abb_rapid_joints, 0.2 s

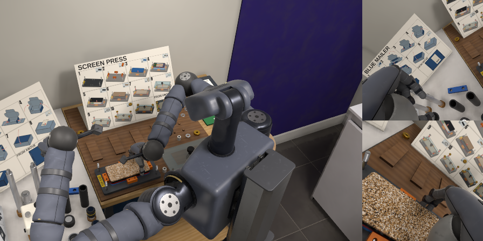R joints 88 8 -107 121 52 -106 135, 402 -3 53, 4 -3 -100, 93 -37 5, 69, tips 15 5 125, 24 88 125, 6 88 125, -10 43 56, -22 42 51. L joints 130 84 -93 127 97 -85 32, 400 310 321, -1 0 -100, -97 25 0, 14, tips 15 -27 124, 15 -67 125, 6 -43 74, -10 -40 66, -21 -39 60. Torso joints 639. Base. Camera -383 739 1311, 46 -57 -68, -73 -67 7
T_ROB_R: MoveAbsJ [87.6,8.2,-107.0,120.9,52.1,-106.1,135.2], vmax, fine, tool0;
T_ROB_R: g_MoveTo 68.8;
T_ROB_R: Set_thumb [15.1,4.6,124.6];
T_ROB_R: Set_index [24.1,88.4,125.4];
T_ROB_R: Set_middle [6.3,88.4,125.3];
T_ROB_R: Set_ring [-10.0,43.2,55.6];
T_ROB_R: Set_little [-21.8,42.0,50.7];
T_ROB_L: MoveAbsJ [129.7,83.8,-92.6,127.5,97.5,-84.6,31.6], vmax, fine, tool0;
T_ROB_L: g_MoveTo 13.7;
T_ROB_L: Set_thumb [15.0,-26.6,124.1];
T_ROB_L: Set_index [15.0,-67.3,125.4];
T_ROB_L: Set_middle [5.9,-43.3,73.7];
T_ROB_L: Set_ring [-10.1,-40.4,66.0];
T_ROB_L: Set_little [-21.3,-38.8,59.8];
Set_torso [638.8];
Set_base [0.0,0.0,0.0];

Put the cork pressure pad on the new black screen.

T_ROB_R: MoveAbsJ [87.2,8.1,-107.3,120.8,51.7,-105.9,135.4], vmax, fine, tool0;
T_ROB_R: g_MoveTo 54.0;
T_ROB_R: Set_thumb [15.8,24.3,123.4];
T_ROB_R: Set_index [23.5,79.1,125.3];
T_ROB_R: Set_middle [6.1,78.0,124.1];
T_ROB_R: Set_ring [-10.2,43.5,55.5];
T_ROB_R: Set_little [-21.4,41.9,50.6];
T_ROB_L: Set_thumb [15.2,-26.5,124.2];
T_ROB_L: Set_index [14.8,-67.0,125.4];
T_ROB_L: Set_middle [5.8,-43.2,73.2];
T_ROB_L: Set_little [-20.5,-38.9,59.3];
